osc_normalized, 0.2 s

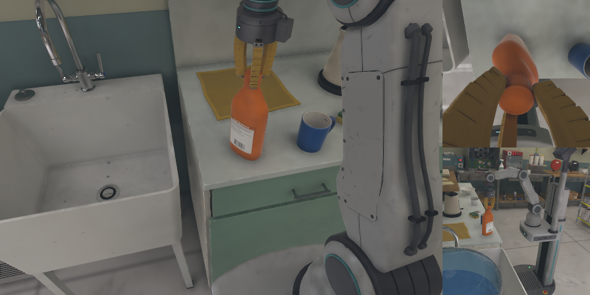R 490 36 1120, 1 0 -100, 26 -97 0, 36. Camera -28 231 1452, 68 -16 -71, -22 -97 1

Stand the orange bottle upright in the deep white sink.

[0.001, 0.004, 0.019, 0.000, 0.000, 0.000, 0.94]
